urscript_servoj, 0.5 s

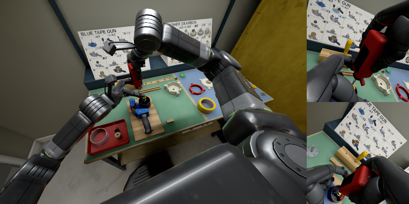R joints 84 35 -60 116 60 -102 63, 455 -106 287, 0 0 -100, 99 10 0, 35, tips 14 20 124, 24 70 125, 8 71 125, -10 43 55, -22 42 51. L joints 45 20 -55 121 21 -65 104, 433 -102 222, 9 -86 -50, -100 -10 0, 84, tips 15 3 125, 24 -95 125, 6 -96 125, -10 -40 66, -21 -39 60. Torso joints 351. Base. Head -22 51. Camera 67 -30 577, 58 -24 -78, -38 -93 0
servoj([1.4638, 0.6124, -1.0526, 2.0292, 1.0484, -1.7783, 1.1034]) # right
rq_move(162) # right
set_thumb([0.014, 0.020, 0.124]) # right
set_index([0.024, 0.070, 0.125]) # right
set_middle([0.008, 0.071, 0.125]) # right
set_ring([-0.010, 0.043, 0.055]) # right
set_little([-0.022, 0.042, 0.051]) # right
servoj([0.7917, 0.3442, -0.9590, 2.1184, 0.3720, -1.1306, 1.8116]) # left
rq_move(33) # left
set_thumb([0.015, 0.003, 0.125]) # left
set_index([0.024, -0.095, 0.125]) # left
set_middle([0.006, -0.096, 0.125]) # left
set_ring([-0.010, -0.040, 0.066]) # left
set_little([-0.021, -0.039, 0.060]) # left
set_torso([0.351])
set_base([0.000, 0.000, 0.0000])
set_head([-0.3875, 0.8846])

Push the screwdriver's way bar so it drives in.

servoj([1.4634, 0.6128, -1.0530, 2.0306, 1.0462, -1.7777, 1.1045]) # right
rq_move(202) # right
set_thumb([0.022, 0.071, 0.100]) # right
set_index([0.021, 0.042, 0.115]) # right
set_middle([0.005, 0.046, 0.114]) # right
set_little([-0.021, 0.042, 0.051]) # right
servoj([0.8749, 0.4961, -0.8994, 2.1293, 0.6277, -1.0794, 1.6948]) # left
rq_move(32) # left
set_index([0.023, -0.095, 0.126]) # left
set_middle([0.006, -0.097, 0.125]) # left
set_ring([-0.011, -0.040, 0.066]) # left
set_base([0.000, 0.000, -0.0001])
